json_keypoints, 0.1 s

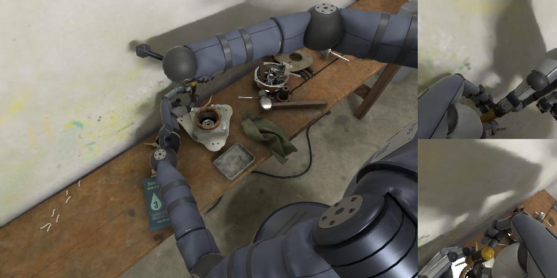R 594 88 190, 14 2 -99, 42 -91 4, 32, tips 15 23 124, 23 70 125, 6 71 125, -10 40 63, -21 39 57. L 601 94 147, 7 -100 -6, -99 -6 -14, 14, tips 15 -31 124, 24 -60 126, 6 -60 125, -10 -42 56, -22 -41 51. Base. Camera 137 405 783, 41 -33 -85, -66 -75 -3
{"right": {"points": [576.4, 86.2, 308.4, 582.6, 112.2, 188.5, 604.6, 64.6, 190.8], "thumb": [14.7, 23.1, 124.1], "index": [23.3, 70.4, 125.2], "middle": [6.0, 70.7, 124.8], "ring": [-10.0, 40.2, 62.5], "little": [-21.3, 39.3, 57.2]}, "left": {"points": [592.7, 213.6, 154.6, 584.5, 93.1, 144.6, 617.8, 95.1, 149.5], "thumb": [14.8, -31.5, 124.4], "index": [23.8, -59.9, 125.6], "middle": [6.5, -60.5, 125.5], "ring": [-10.1, -41.7, 56.3], "little": [-21.7, -41.1, 51.0]}, "base": [0.0, 0.0, 0.000]}

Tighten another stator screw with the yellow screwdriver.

{"right": {"points": [576.4, 86.7, 309.2, 582.6, 112.2, 189.2, 605.0, 64.9, 191.7], "thumb": [14.7, 23.2, 124.1], "index": [23.2, 71.0, 125.2], "middle": [5.9, 70.8, 124.8], "ring": [-10.0, 40.1, 65.5], "little": [-21.4, 39.4, 59.1]}, "left": {"points": [592.7, 213.4, 154.5, 591.1, 93.4, 145.4, 611.4, 94.6, 148.4], "thumb": [15.8, -43.8, 120.5], "index": [22.9, -54.0, 123.7], "middle": [5.6, -54.7, 122.5], "ring": [-10.2, -41.8, 56.2], "little": [-21.1, -40.6, 51.2]}, "base": [0.0, 0.1, 0.000]}
